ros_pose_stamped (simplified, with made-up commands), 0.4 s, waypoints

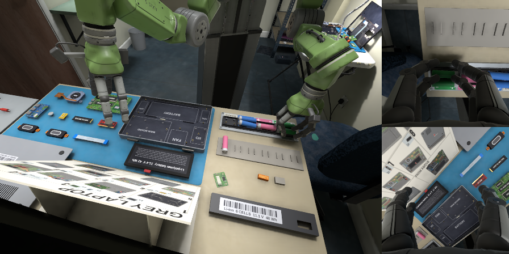R 332 -518 1028, 17 -21 -96, -94 -34 -9, 126, tips 18 -74 147, 18 74 147, -18 74 147, -18 -74 147. L 416 31 866, 8 -4 -100, -44 -90 0, 23, tips 18 20 147, 18 -20 146, -18 -19 146, -18 20 146. Base. Camera 709 -392 1337, -63 15 -76, 23 97 1
right_pose: {position: {x: 0.3318, y: -0.5175, z: 1.0277}, orientation: {x: 0.808, y: -0.573, z: 0.132, w: 0.038}}
right_gripper: {position: 0.1261}
right_thumb: {thumb_x: 0.0184, thumb_y: -0.0739, thumb_z: 0.1467}
right_index: {index_x: 0.0184, index_y: 0.0737, index_z: 0.1467}
right_middle: {middle_x: -0.0184, middle_y: 0.0737, middle_z: 0.1467}
right_ring: {ring_x: -0.0184, ring_y: -0.0737, ring_z: 0.1467}
left_pose: {position: {x: 0.4160, y: 0.0310, z: 0.8658}, orientation: {x: 0.974, y: -0.223, z: 0.044, w: 0.008}}
left_gripper: {position: 0.0232}
left_thumb: {thumb_x: 0.0184, thumb_y: 0.0195, thumb_z: 0.1466}
left_index: {index_x: 0.0184, index_y: -0.0197, index_z: 0.1465}
left_middle: {middle_x: -0.0184, middle_y: -0.0191, middle_z: 0.1460}
left_ring: {ring_x: -0.0184, ring_y: 0.0201, ring_z: 0.1463}
base: {forward: 0.0000, left: 0.0000, turn_left: 0.000}

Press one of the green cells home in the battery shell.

right_pose: {position: {x: 0.3323, y: -0.5176, z: 1.0276}, orientation: {x: 0.808, y: -0.573, z: 0.132, w: 0.038}}
right_index: {index_x: 0.0184, index_y: 0.0736, index_z: 0.1467}
left_pose: {position: {x: 0.4147, y: 0.0312, z: 0.8555}, orientation: {x: 0.974, y: -0.223, z: 0.044, w: 0.009}}
left_gripper: {position: 0.0237}
left_thumb: {thumb_x: 0.0184, thumb_y: 0.0197, thumb_z: 0.1467}
left_index: {index_x: 0.0184, index_y: -0.0199, index_z: 0.1460}
left_middle: {middle_x: -0.0184, middle_y: -0.0203, middle_z: 0.1465}
left_ring: {ring_x: -0.0184, ring_y: 0.0200, ring_z: 0.1462}
base: {forward: -0.0001, left: 0.0000, turn_left: 0.000}
